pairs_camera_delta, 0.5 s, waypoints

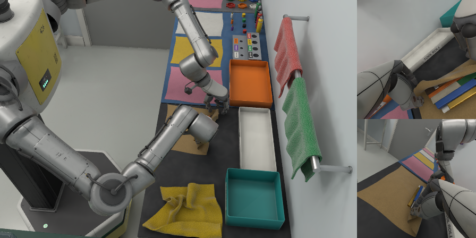R 75 74 1240, 0 63 78, 12 -77 62, 0, tips 17 43 136, 18 56 136, 7 48 68, -11 46 60. L 155 -33 1346, 3 65 76, -97 -15 16, 20, tips 15 -26 134, 17 -78 136, 7 -47 80, -11 -43 72. Base. Camera 1036, 0 -64 -77

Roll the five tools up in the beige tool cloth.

R: position x=-1 y=+1 z=-1 rotation rx=-0.1 ry=+0.2 rz=+0.1 grip=+1 thumb thumb_x=+3 thumb_y=+22 thumb_z=-9 index index_x=+4 index_y=-20 index_z=-9 middle middle_x=+0 middle_y=+0 middle_z=+0 ring ring_x=+0 ring_y=+0 ring_z=+0 | L: position x=+0 y=+3 z=+3 rotation rx=+0.0 ry=+0.0 rz=-0.1 grip=-2 thumb thumb_x=+0 thumb_y=-2 thumb_z=+0 index index_x=+0 index_y=+5 index_z=-1 middle middle_x=+0 middle_y=+0 middle_z=+0 ring ring_x=+0 ring_y=-1 ring_z=-1 | base forward=+0 left=+0 turn_left=+0.0
